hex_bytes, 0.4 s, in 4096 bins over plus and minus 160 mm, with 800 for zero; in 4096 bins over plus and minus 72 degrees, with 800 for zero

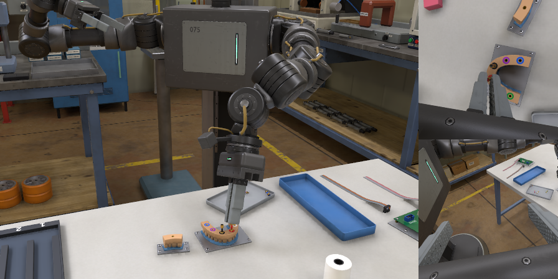R -272 140 1213, 89 42 -18, -15 -10 -98, 110. L 45 426 682, -15 88 -44, -36 37 86, 6. Camera 480, 0 37 93, 100 0 0

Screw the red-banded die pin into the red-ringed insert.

8008018018008008000007FB7F88027F7806D49F31
